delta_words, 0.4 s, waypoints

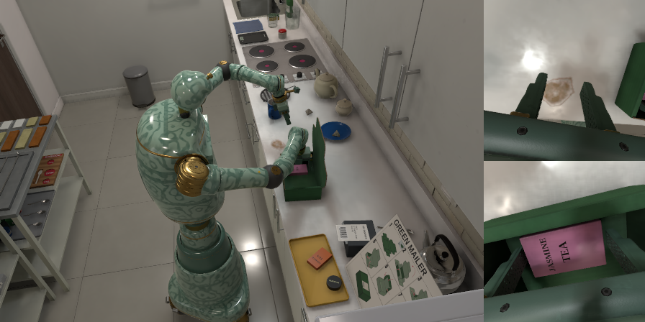R 155 1255 1344, 0 100 9, 100 0 1, 101. L 131 1117 1554, 27 96 0, 1 0 -100, 44. Base. Camera 1273, -6 66 75, 100 8 0

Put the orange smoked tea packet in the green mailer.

R up 12 close 1 L right 0 tipright 1 B500501500
